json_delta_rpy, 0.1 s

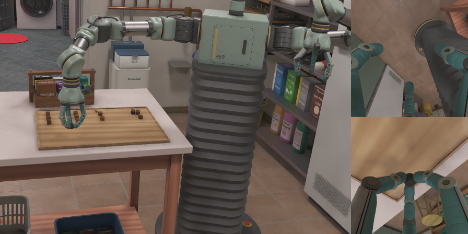R 496 -556 956, 0 0 -100, 82 58 0, 13, tips 0 -14 146, 13 8 146, -13 7 146. L 369 286 1214, 0 0 -100, 34 -94 0, 92, tips 0 53 146, 47 -27 147, -46 -27 147. Base. Camera 2038 -36 1648, -93 -8 -37, -12 99 8

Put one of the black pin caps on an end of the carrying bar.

{"right": {"position": {"x": 1.2, "y": 0.1, "z": 0.3}, "grip": 0.00}, "left": {"position": {"x": 1.4, "y": 1.0, "z": -0.7}, "rotation": {"roll": -0.1, "pitch": 0.2, "yaw": 0.0}}, "base": {"forward": -5.5, "left": -2.4, "turn_left": 0.2}}
